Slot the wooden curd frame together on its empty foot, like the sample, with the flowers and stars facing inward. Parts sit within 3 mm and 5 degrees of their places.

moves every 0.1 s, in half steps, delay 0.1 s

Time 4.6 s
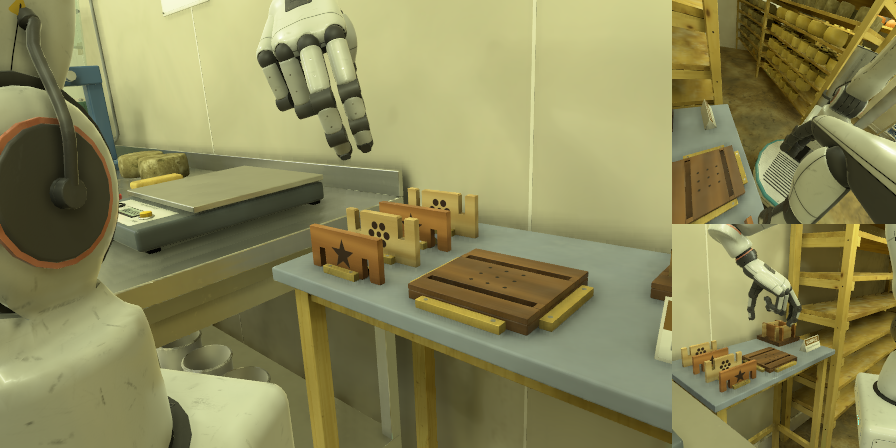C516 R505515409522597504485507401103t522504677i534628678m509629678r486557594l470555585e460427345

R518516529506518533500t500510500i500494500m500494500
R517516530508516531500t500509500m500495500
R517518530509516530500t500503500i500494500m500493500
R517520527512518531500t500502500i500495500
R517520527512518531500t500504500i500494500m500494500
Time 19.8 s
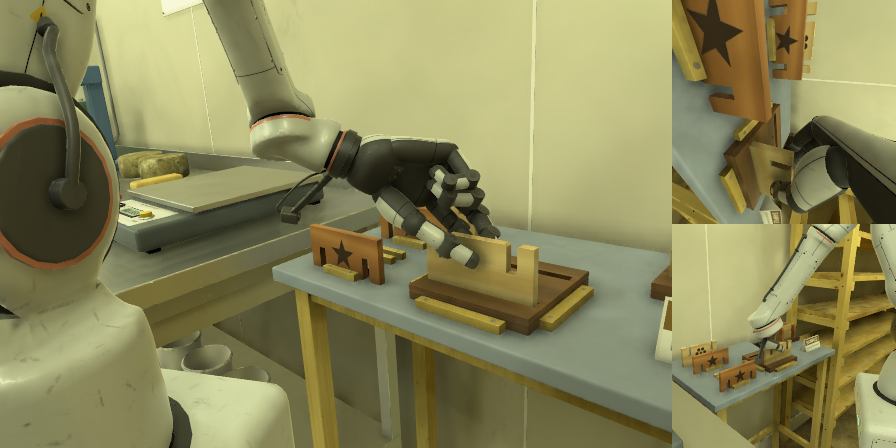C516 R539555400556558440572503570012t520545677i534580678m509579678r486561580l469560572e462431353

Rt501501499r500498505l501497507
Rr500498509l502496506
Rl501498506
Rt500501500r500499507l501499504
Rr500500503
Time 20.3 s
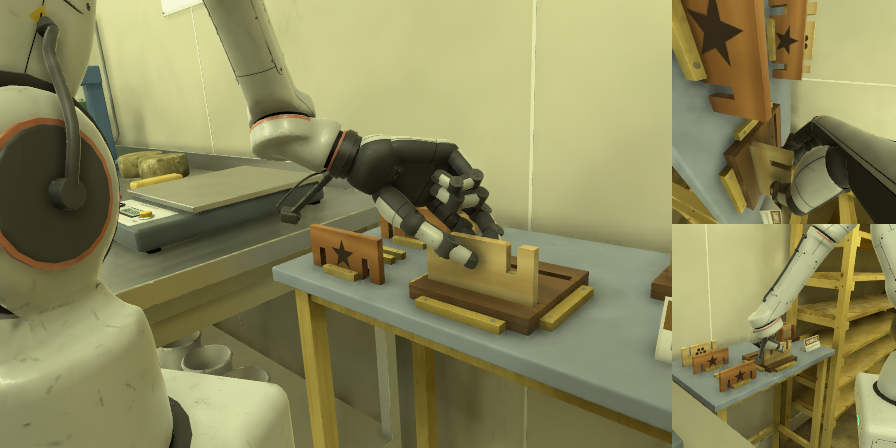C516 R539555400556558440572503570021t521545676i534587678m509588678r486557590l470555581e462431353

Rr500500502l500500502
hold
R499496498t500497500i500503500m500503500l500500501
R499484498i500504500
R500468500i500503500
R501450509t500494500i500506500m500506500
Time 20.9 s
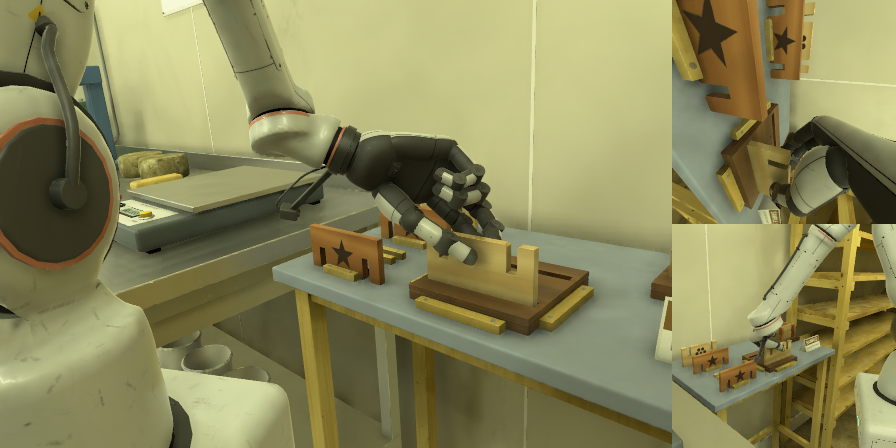C516 R539553400556557440572503570026t521543676i534590678m509590678r486557594l470555584e462430352

R502440520t500492500i500508500m500508500
R503444549
R506458577499502498500
R507472596
R508488597502502499500
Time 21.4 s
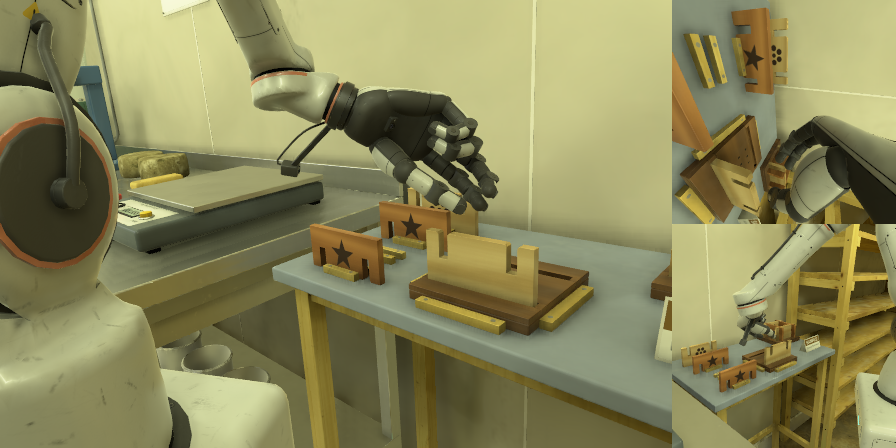C516 R539540411556557440572503570042t521535676i534598678m509598678r486557594l470555584e460429350

R507496599
R507498599
R508500597500500497500
R509500599
R507502599503498498500
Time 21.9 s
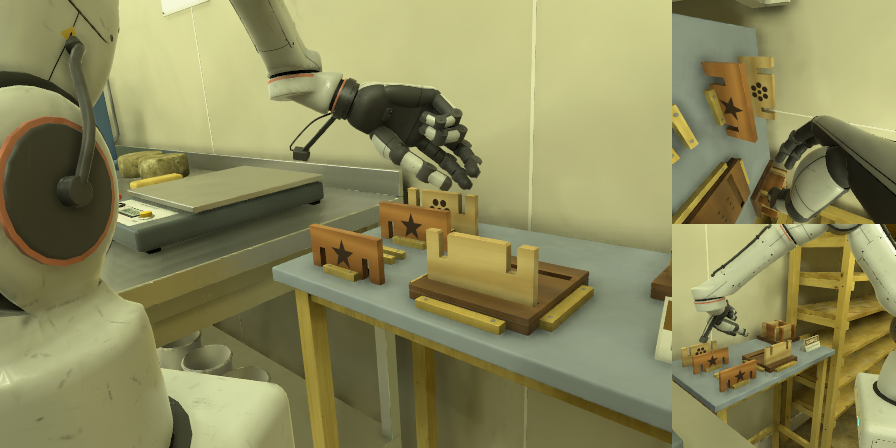C516 R541539441555557439573503568042t521535676i534598678m509598678r486557594l470555584e463441369

R507502599
R508504593
R508506590503500498500
R508510583
R506512574
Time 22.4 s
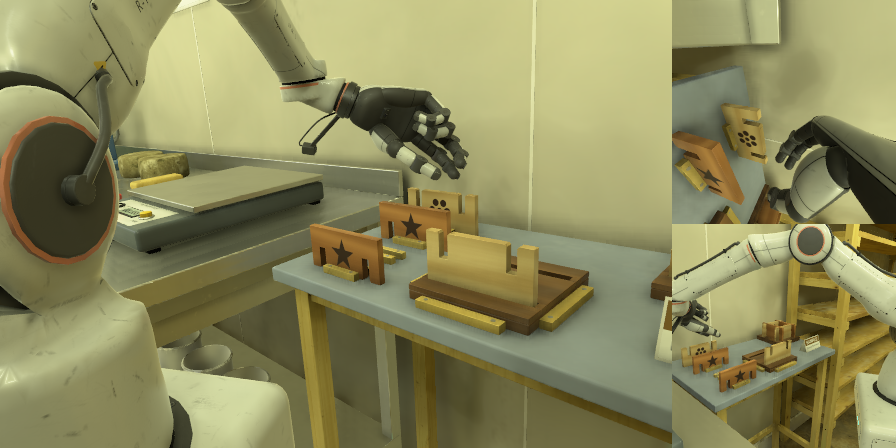C516 R543540465554557439574502567042t521535676i534598678m509598678r486557594l470555584e466460386

R505514555
R503516535
R503514515
R501508502
hold
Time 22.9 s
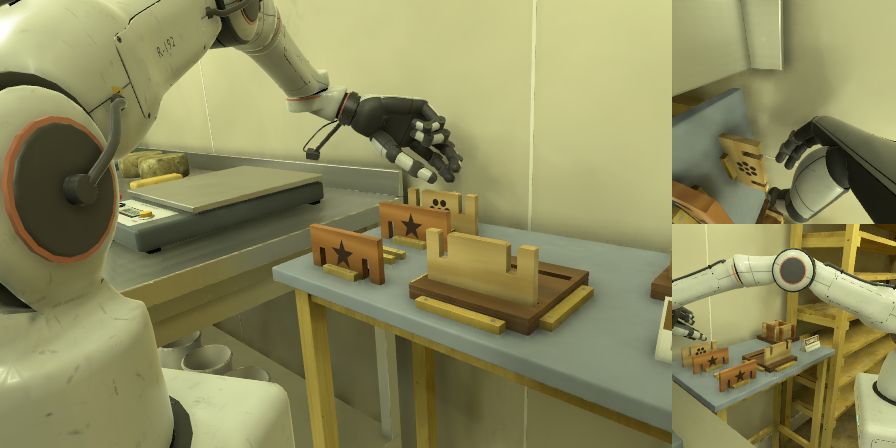C516 R543545479555557439574501568042t521535676i534598678m509598678r486557594l470555584e466476395

hold
R502498499
hold
hold
hold
R499510498t500502500i500499500m500499499
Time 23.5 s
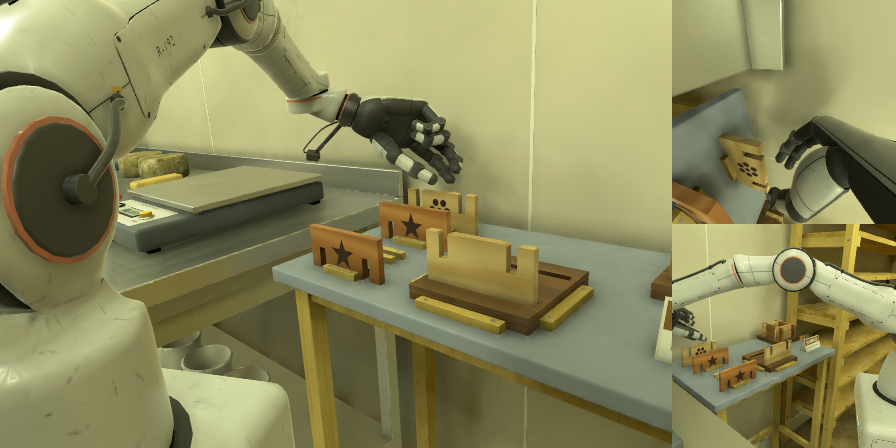C516 R544545479555557440573501568042t521535676i534598678m509598678r486557594l470555584e466476395

R497524500t501505499i499497499m500497499r500500499l501500499
R497536500t500502500i500498500m500497500r499500500l501500500
R497536500t500504500i500496500m500496500
R497536500m500496500r500500501
R497532500t500503500i500495500m500495500
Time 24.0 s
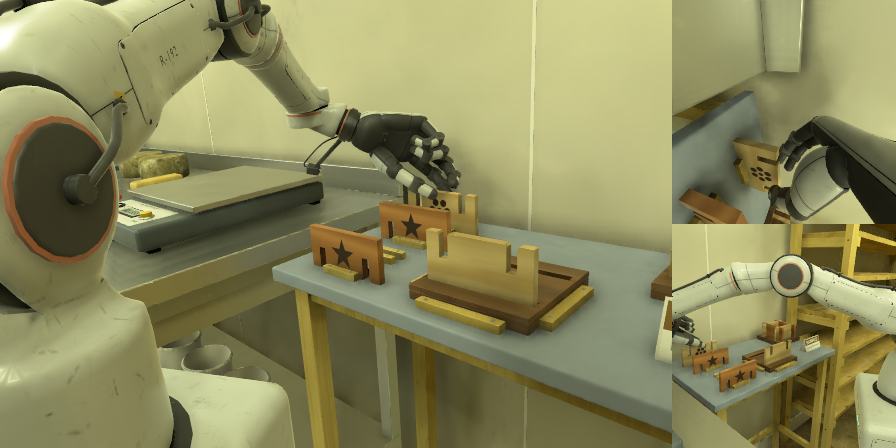C516 R543553479555557440574501568034t521539676i534595678m509594678r485557593l470555584e466479397

R499524498502498499500t500503500i500496500m500496500
R499516498t500503500i500495500m500495500
Rt500503500i500495500m500495500
Rt500503500i500495500m500495500
Rt500503500i500495500m500495500
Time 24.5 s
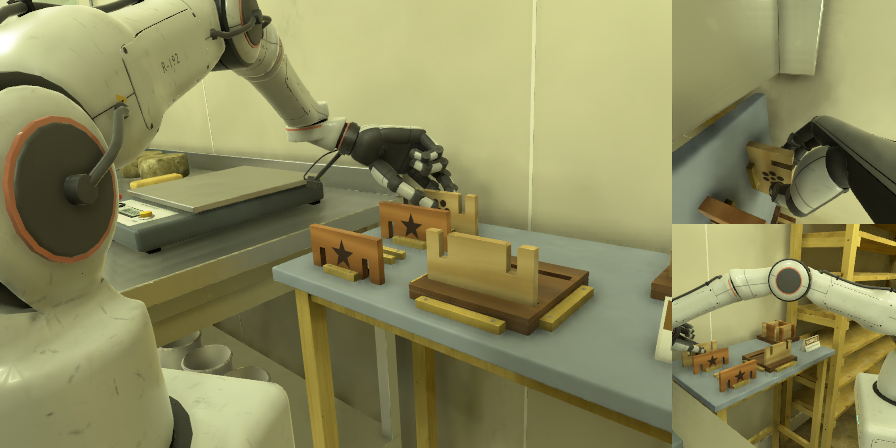C516 R543558480556557440573500568022t522543676i534587678m509587678r486557594l470555584e466482397

Rt500503500i500495500m500495500
Rt499504500i500495500m500495500
Rt499504500i500495500m500495500
Rt500504500i500495500m500495500
Rt500499500i500495500m500499500
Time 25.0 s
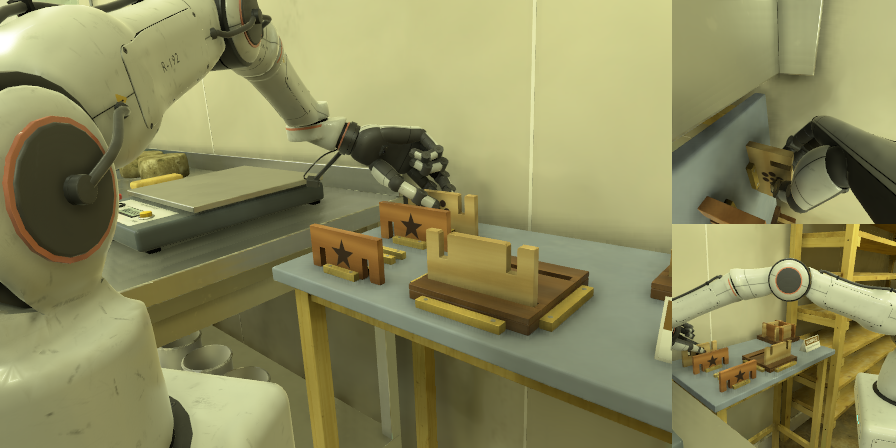C516 R543558480556557440573500568010t521548677i534580678m509579678r486557594l470555584e466481397

Rt500503499i499499499m500499499r500500499
Rt501509497i499498498m500497498r500500497l500501498
Rt501514496i499496498m499495497r500500496l501500496
Ri499495498r500500496l501501496
Rr500500496l501501496
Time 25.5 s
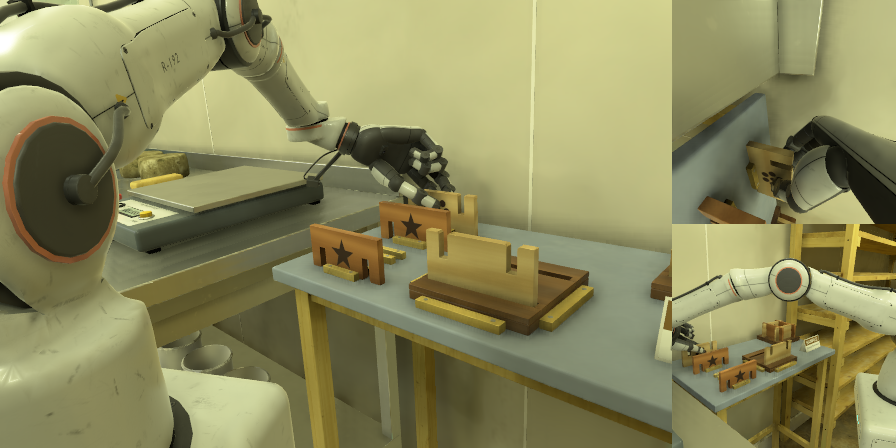C516 R543558480556557440573500568008t521550676i534579678m509578677r486557591l470556582e466481397

Rt501511497m500494498r500500496l501501496
Rr500501496l500501497
Rr500501496l500501497
Rr500501496l500501497
R500496497
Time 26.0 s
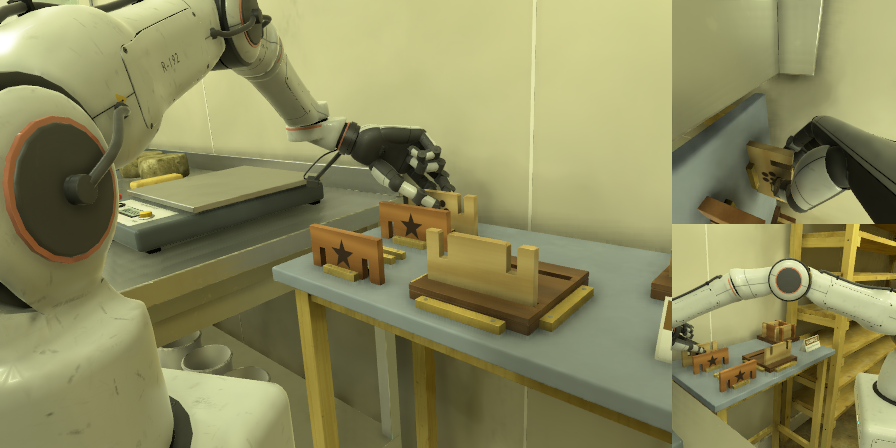C516 R543558480556557440573500568007t521550676i534579678m509578678r486558584l470558576e466481397

R500484497t501509498m500496498r499501497l500501497
R500468497t500508498i499496499r499501497
R501450492r499502498l500501498
R504440482498500501500t500507498m499496498
R511432460496500505500i499497499r500502499
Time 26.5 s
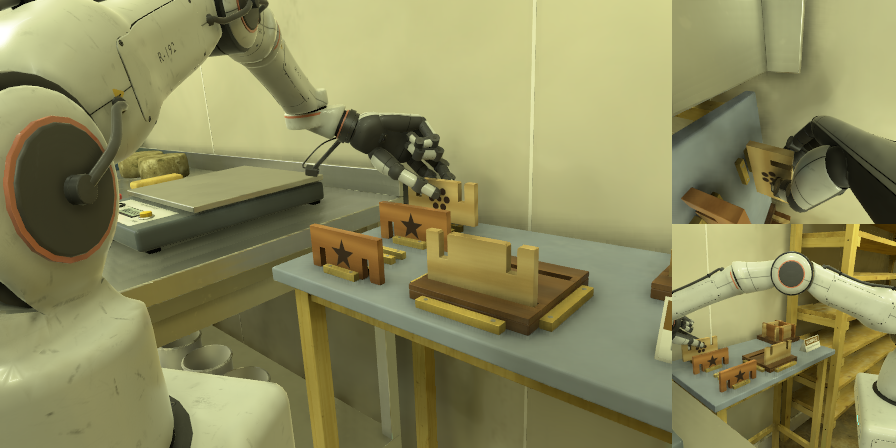C516 R543550479556557440573500569008t521549676i534579678m509578678r486559580l469559572e466478396

R515434438496502508500
R519442420496502508500m500497498
R518458416496502508500
R521472409494502509500t500506498
R521482409494502509500
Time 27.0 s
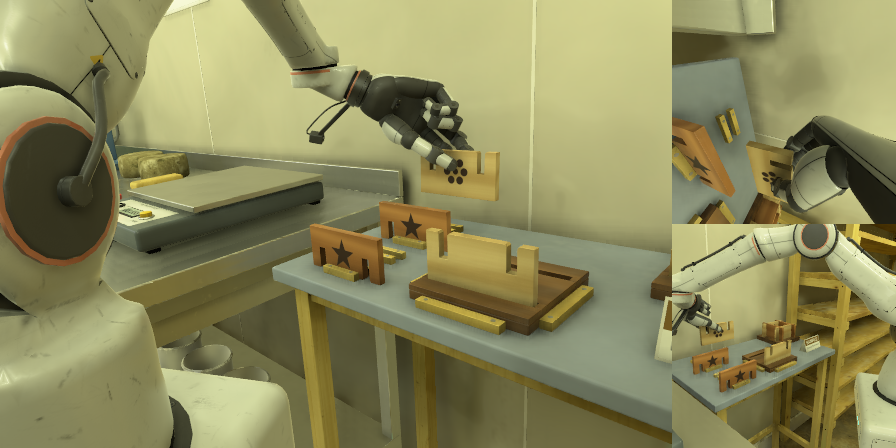C516 R547536460553558438573507568008t521549676i533579678m509579677r486561580l469559572e468456383

R521492406494502509500
R521500406494502509500i500497499
R523508405494502509500
R521514406494502509500
R521524409494500509500
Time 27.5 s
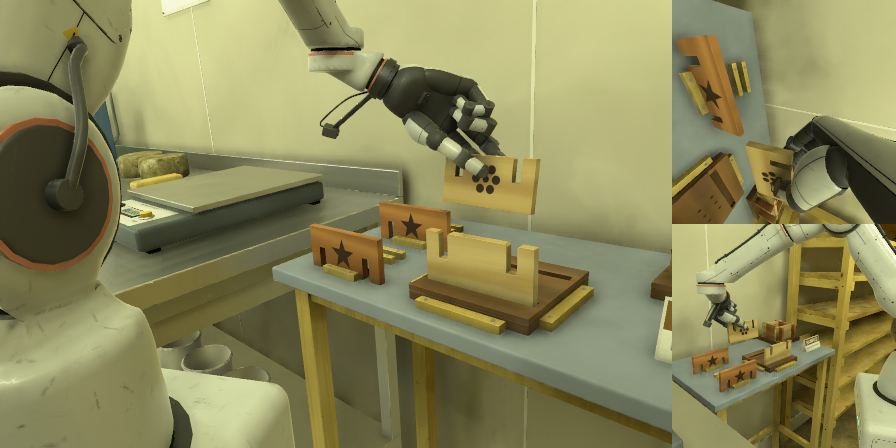C516 R553537435547559435572517567008t521549676i534579678m509578677r486561580l469559572e469442368

R518534418494500509500
R513540439496502508500
R508538460
R503526483498500501500
R500516493
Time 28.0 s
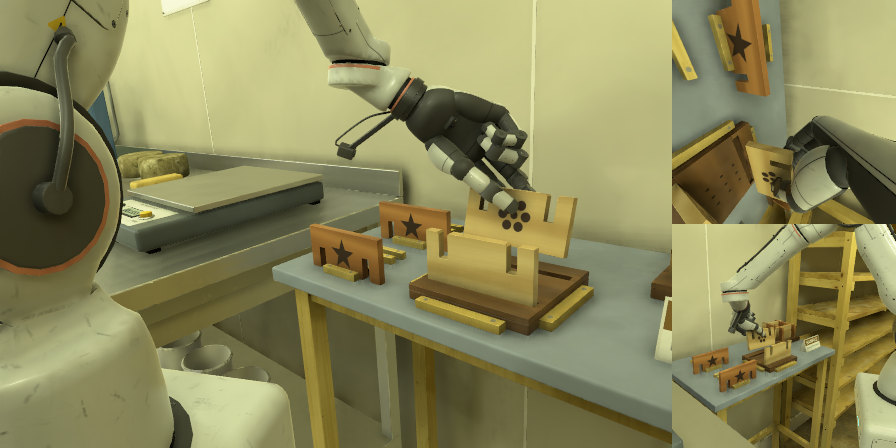C516 R557545418544560433571523567008t521549676i534579678m509578677r486561580l469559572e472437360

R499506498
hold
hold
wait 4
R504504502500496503500
R509510506499494508500
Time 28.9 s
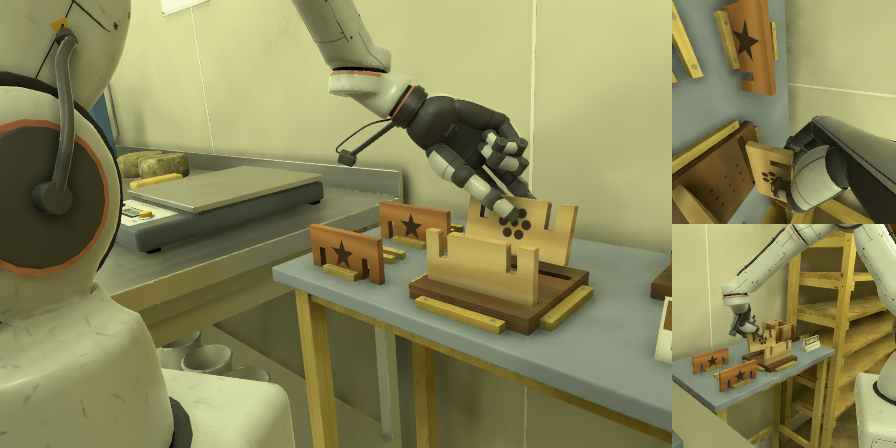C516 R557548418544559432571524567008t521549676i534579678m509578677r486561580l469559572e472438361

R508512504
R503512500500498503500
R498512497
R498510497
R500508497
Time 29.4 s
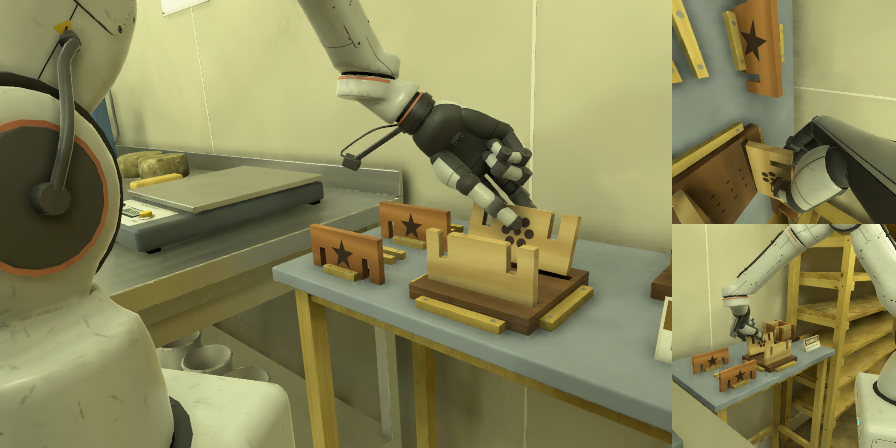C516 R558552419543560433568527568008t521549676i534579678m509578677r486561580l469559572e474439363

R502504496499500498500
R502504499497500495500
R498504501495500493500
R498504501498500494500
R499500498504500492500
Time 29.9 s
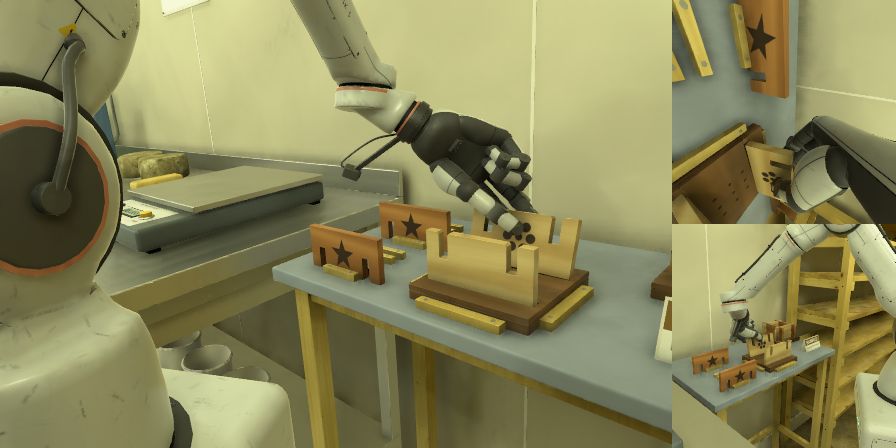C516 R559554419545557431569527568008t521549676i534579678m509578677r486561580l469559572e474441365

R495498493509500489500
R491498491514500485500
R487502489516500484500
R485504489516500484500
R487502489513500483500
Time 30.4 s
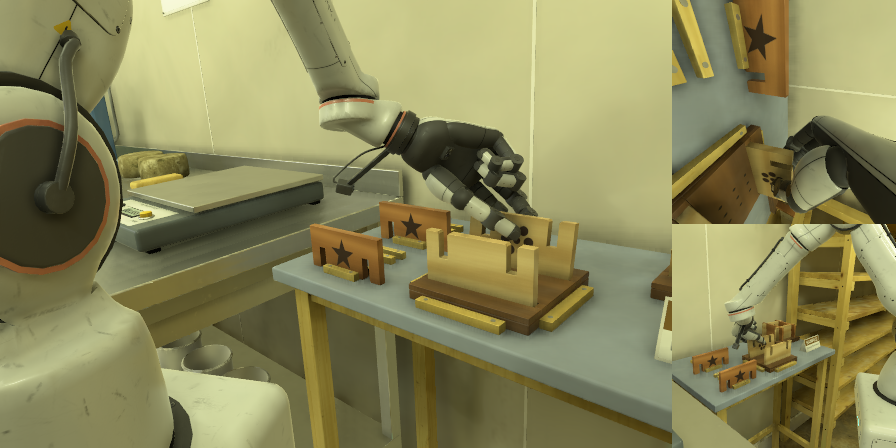C516 R557554417552559438571510569008t521549676i534579678m509579677r486561580l469559572e472439363

R490502490512500486500
R493502493507500493500
hold
hold
hold
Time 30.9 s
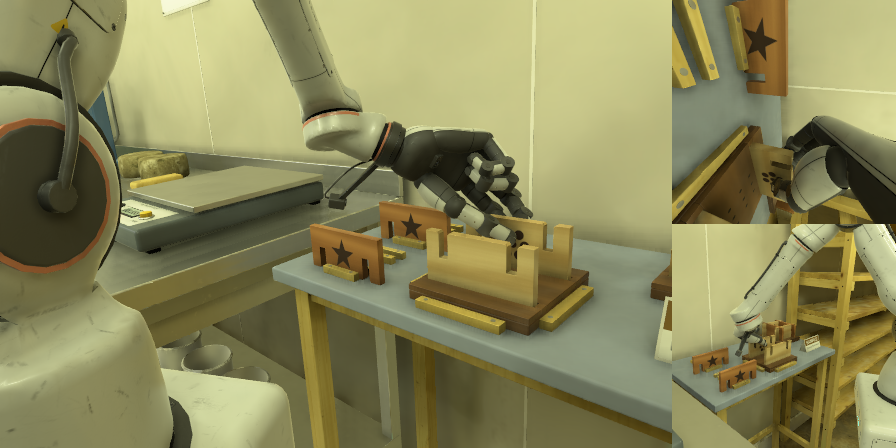C516 R555555417557559443571499570008t521549676i534579678m509579677r486561580l469559572e470438362

Rt500505499m500498499
Rt500502500i500499500m500499500
Rt500499500i500501500m500501500
Rt500499500i500502500
Rt500498500i500502500m500502500
Rt500498500i500503500m500503500
R500498497t500496500i500504500m500504500
Rt500498500i500506500m500506500r500497504l500499502
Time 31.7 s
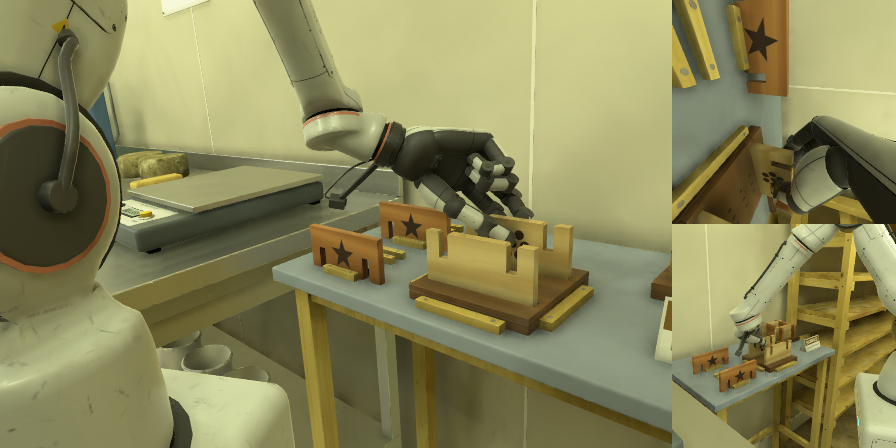C516 R555555417557558442571500570014t521546676i534582678m509582678r486561580l469559572e470438363

Rt501500500r500497509l501497508
Rr500500507l500498506
Rm500501500r500499504l501497505
Rr500500503l501498504
hold
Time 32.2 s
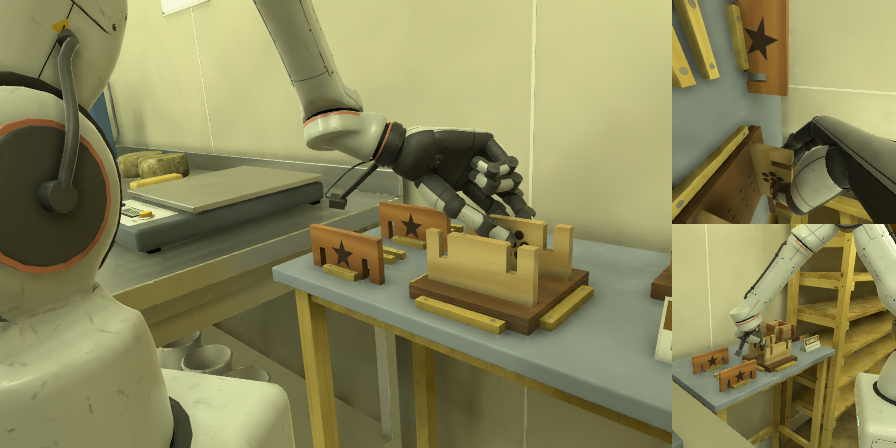C516 R556555416557558442571500570021t521545676i534587678m509587678r486558588l469555580e470438363

Rr500500503
Rr500500503l500500502
R499496498t500497500i500503500m500504500l500501502
R499484498t500496500r500499502
R499466498t500497500
R494450509501500502500t500493500i500507500m500506500
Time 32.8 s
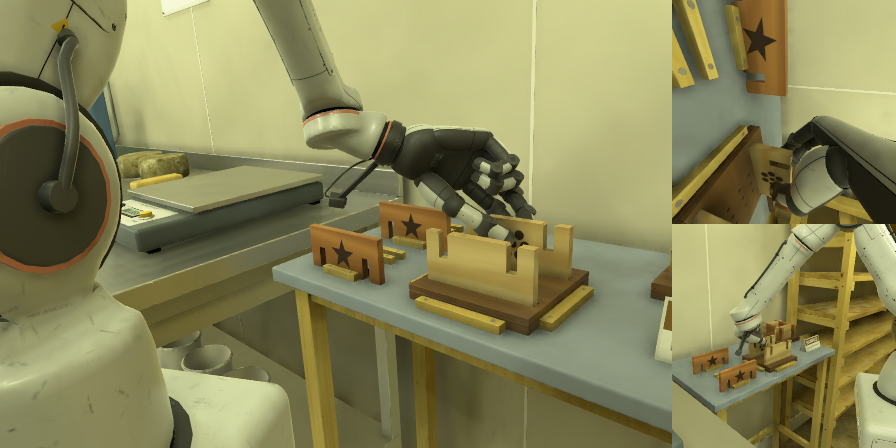C516 R555554417557558442571500570025t521543676i534590678m509590678r486558593l469555584e470438362

R486444525504502502500t500493500i500508500m500507500
R471448553506502505500t500494500
R459460574510502510500
R453472585511502512500
R451482587511502512500
